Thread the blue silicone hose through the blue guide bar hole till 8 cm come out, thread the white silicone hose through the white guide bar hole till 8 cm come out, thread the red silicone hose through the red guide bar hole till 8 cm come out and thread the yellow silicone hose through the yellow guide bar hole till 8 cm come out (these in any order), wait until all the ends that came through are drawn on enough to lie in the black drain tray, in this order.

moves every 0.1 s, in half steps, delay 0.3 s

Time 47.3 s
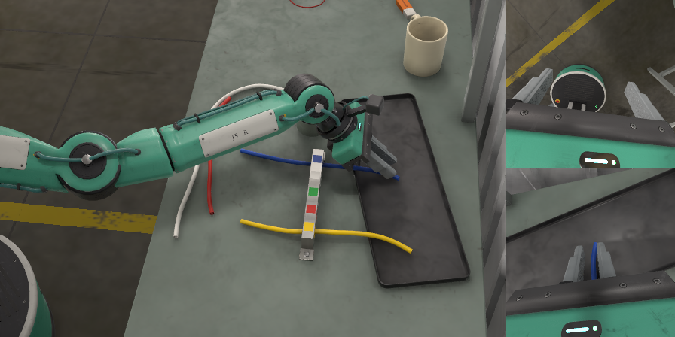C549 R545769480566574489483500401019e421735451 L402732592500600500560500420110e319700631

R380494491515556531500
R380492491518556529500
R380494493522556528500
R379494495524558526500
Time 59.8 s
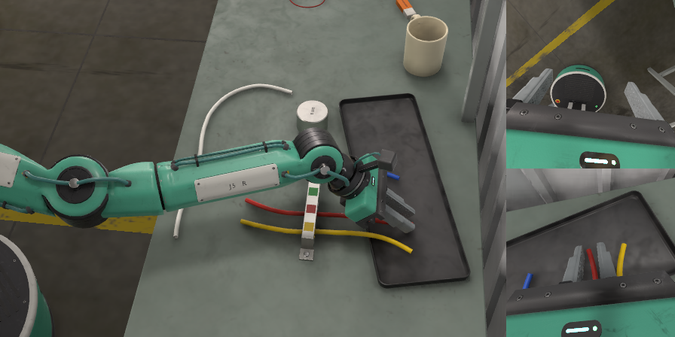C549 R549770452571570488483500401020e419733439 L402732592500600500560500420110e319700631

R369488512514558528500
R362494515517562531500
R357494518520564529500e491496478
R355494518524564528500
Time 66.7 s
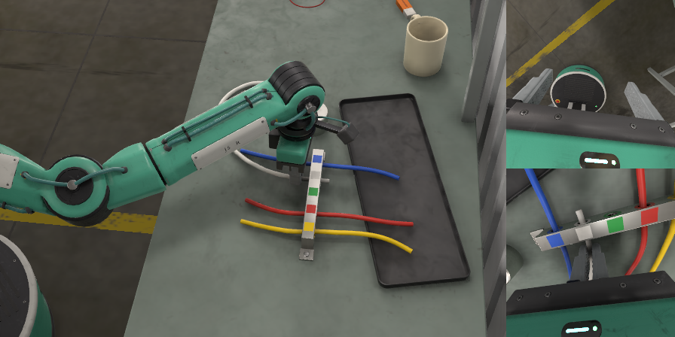C549 R506773478499600500477500403006e420731443 L402732592500600500560500420110e319700631

hold
R496496499500500500524
R496496501
hold
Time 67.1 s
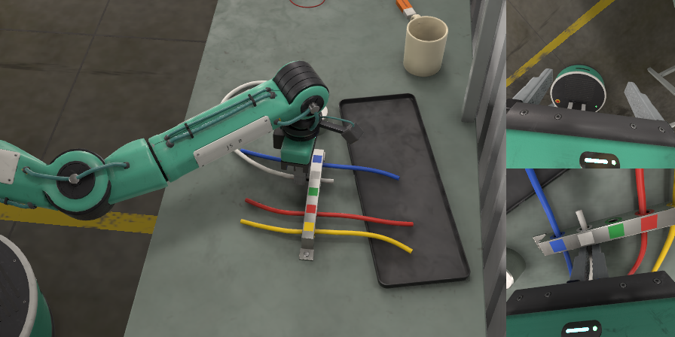C549 R506772477500600500477500403006e420731443 L402732592500600500560500420110e319700631

hold
R496494499
R496480501
R496466501500500498500
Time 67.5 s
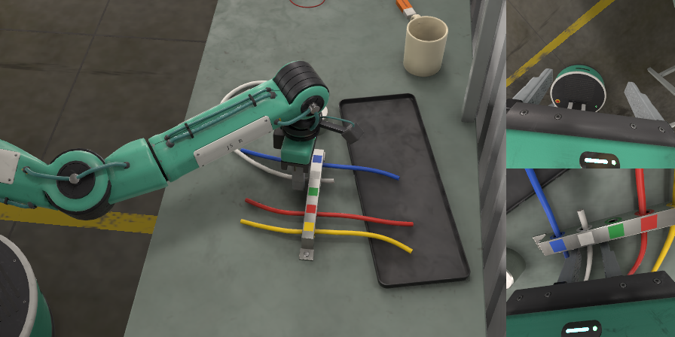C549 R506772477500600500477500403030e420731443 L402732592500600500560500420110e319700631

R496458501498500489500
R498460498495498481500
R520470491494494475500
R545484487493490468500
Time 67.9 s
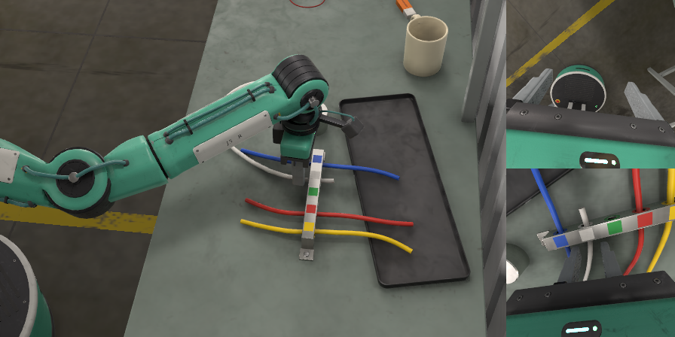C549 R506766478505600499478500403030e420730442 L402732592500600500560500420110e319700631

R563498486493488467500e500496500
R563510488493490467500
R540524492494494471500
R511536498497498479500
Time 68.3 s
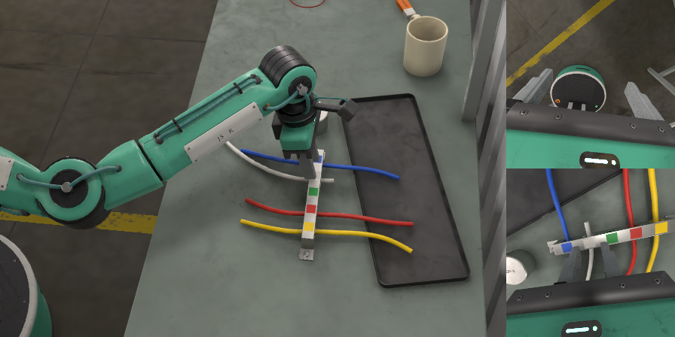C549 R515764475524597496483500401030e419730438 L402732592500600500560500420110e319700631

R498534500500500488500
R496526499
R496512501
hold
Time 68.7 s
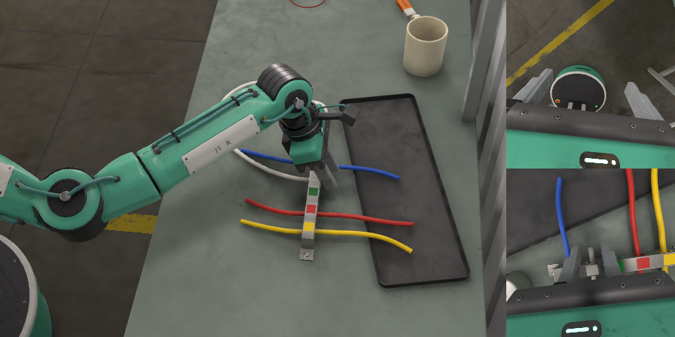C549 R520771474539592495486500401030e417734433 L402732592500600500560500420110e319700631

hold
hold
hold
R496498499500500500469
hold
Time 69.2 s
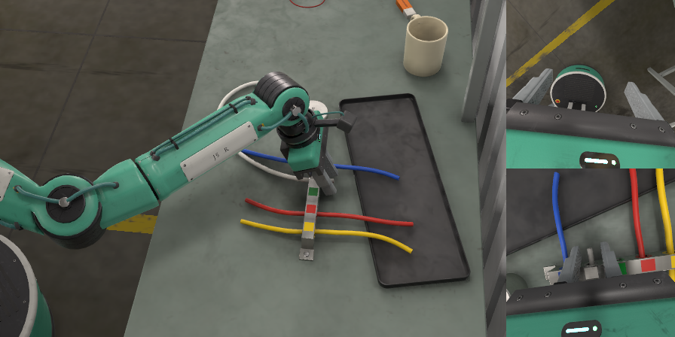C549 R520773474539592495486500401030e417735433 L402732592500600500560500420110e319700631

hold
hold
R498496500
R504492499499500496500
R514490498497500493500
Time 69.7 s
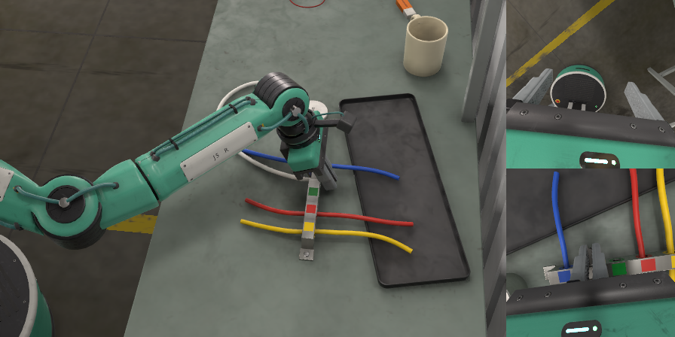C549 R520773475539592495486500401006e417735433 L402732592500600500560500420110e319700631

R531486495498500488500
R548484493497500481500
R562488492496500475500
R570494491494500471500
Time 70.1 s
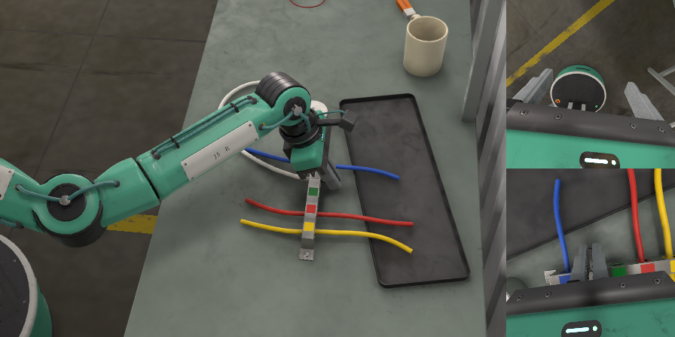C549 R525771474545589494486500401006e418734435 L402732592500600500560500420110e319700631

R572498491494500471500
R568500492496500471500
R560506493496500475500
R550508494497500479500
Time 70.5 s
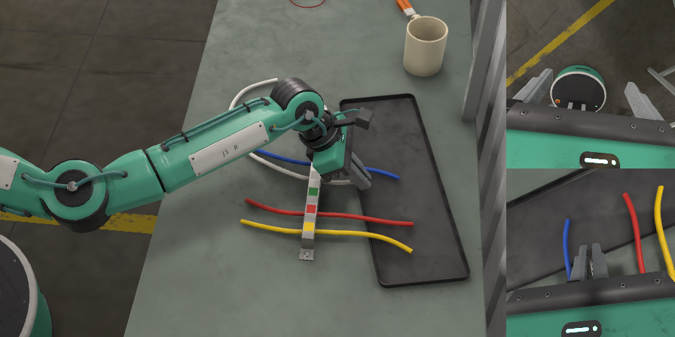C549 R541771472561579491486500401006e419733442 L402732592500600500560500420110e319700631

R535506497499500484500
R519504497498500488500
R506500499
R498496500
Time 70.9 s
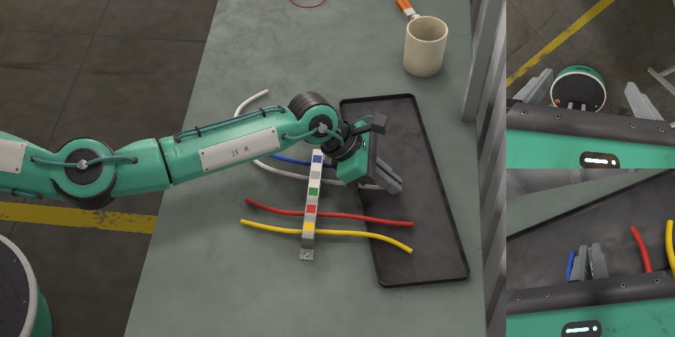C549 R551773471571570490486500401006e421733452 L402732592500600500560500420110e319700631

hold
hold
hold
hold
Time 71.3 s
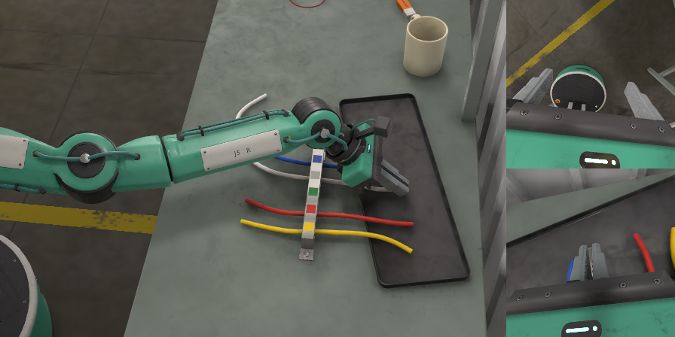C549 R552773471572569490486500401006e421733453 L402732592500600500560500420110e319700631

hold
R492496501
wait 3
R494496501500500500525
hold
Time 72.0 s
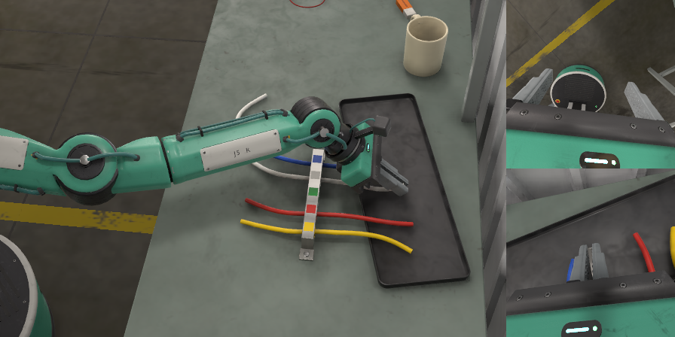C549 R552773471572569490486500401006e421733453 L402732592500600500560500420110e319700631

hold
hold
R490492500
R484482501
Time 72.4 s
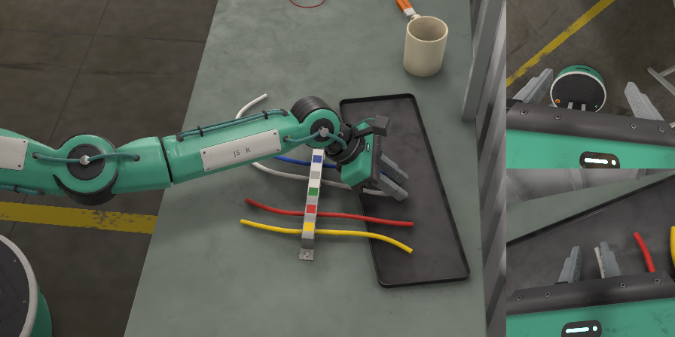C549 R551773471572569490486500401031e421733453 L402732592500600500560500420110e319700631

R469470503500500500504
R450456506
R434444510500500500510
R421434512e480492422
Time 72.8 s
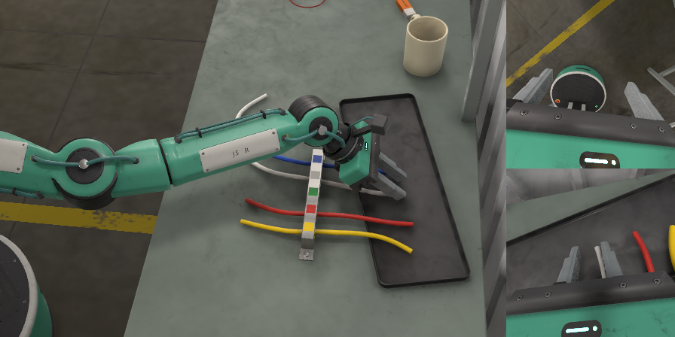C549 R549770471572569490486500401035e420734446 L402732592500600500560500420110e319700631

R415432513500500500510e479486428
R415432513e479482438
R415434515502500500510
R417432515
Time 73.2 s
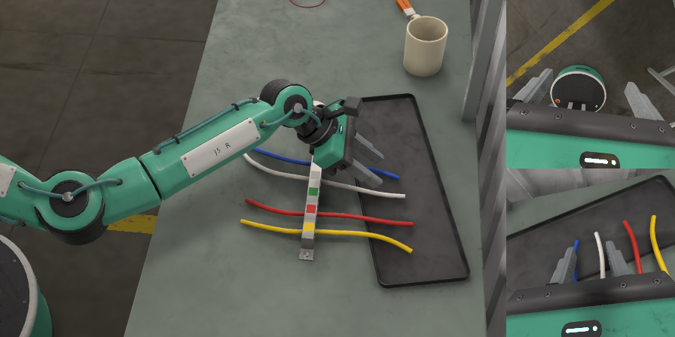C549 R536760473572569489486500401054e416733429 L402732592500600500560500420110e319700631

R427440513500500502504
R446454510
R467472505
R485488504
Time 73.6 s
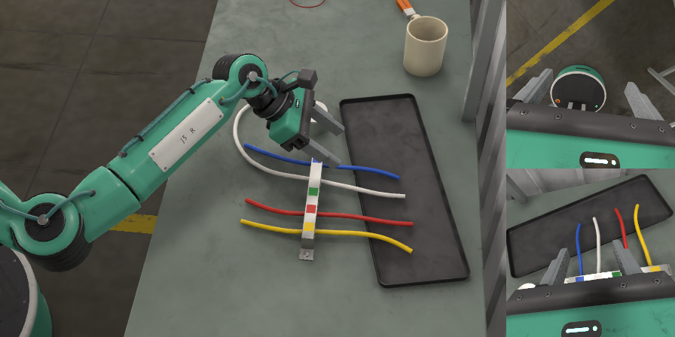C549 R517745476572568490486500401069e412729418 L402732592500600500560500420110e319700631

hold
hold
R496496499
hold
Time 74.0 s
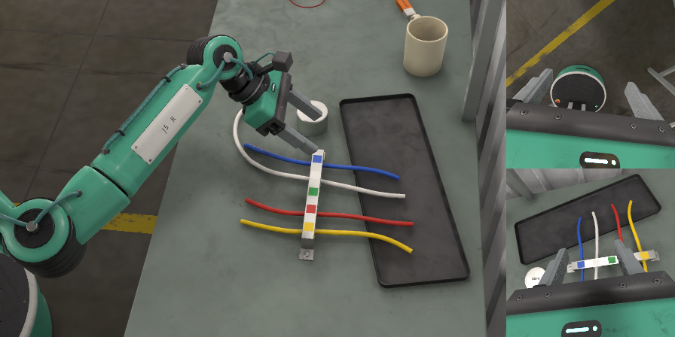C549 R513742476572569489486500401069e411728416 L402732592500600500560500420110e319700631

hold
hold
hold
hold
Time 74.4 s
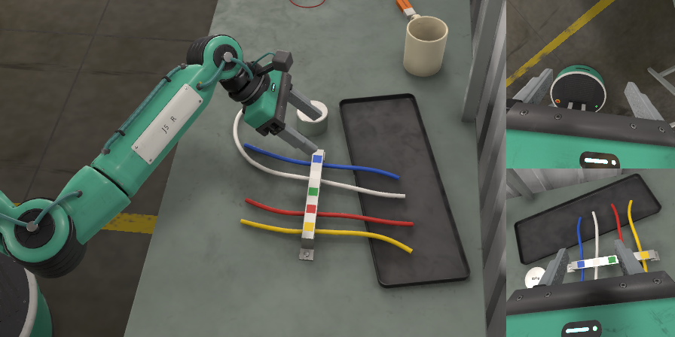C549 R513742476572569489486500401069e411728416 L402732592500600500560500420110e319700631

hold
hold
hold
hold
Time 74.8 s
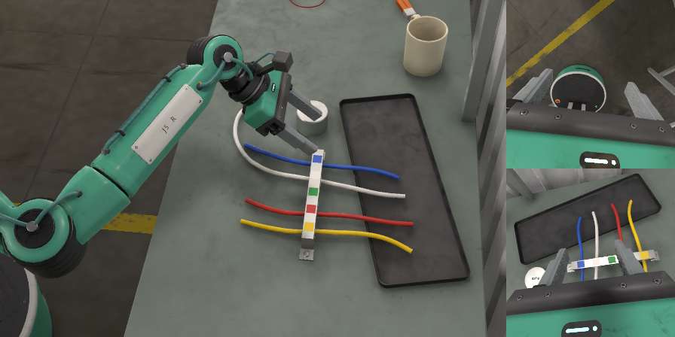C549 R513742476572569489486500401069e411728416 L402732592500600500560500420110e319700631

hold
hold
hold
hold
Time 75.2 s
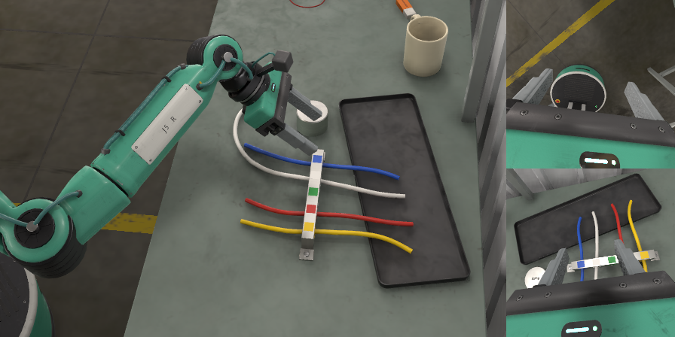C549 R513742476572569489486500401069e411728416 L402732592500600500560500420110e319700631

hold
hold
hold
hold
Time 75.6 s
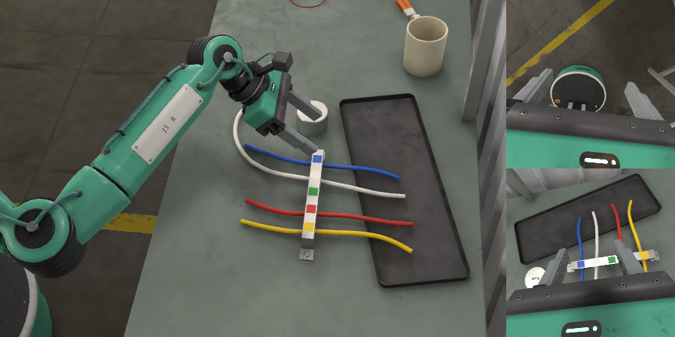C549 R513742476572569489486500401069e411728416 L402732592500600500560500420110e319700631

done
